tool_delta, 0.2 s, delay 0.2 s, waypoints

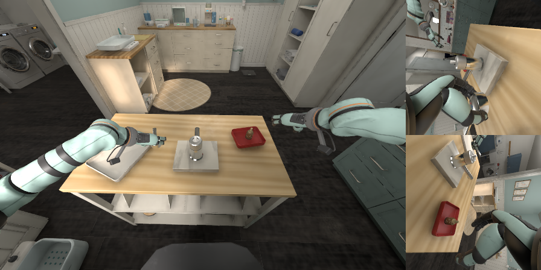R 310 352 368, 32 82 47, -83 0 56, 61, tips 13 2 104, 17 76 105, 3 76 105. L -197 438 361, -7 84 54, -99 0 -13, 36, tips 13 -15 104, 17 -64 105, 3 -64 105. Camera 1353, 0 73 68, 100 0 0

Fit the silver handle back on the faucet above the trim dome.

R500499500500500500501t500500500i500500500m500500500 L480469462504500506486t503466488i500523494m501512496
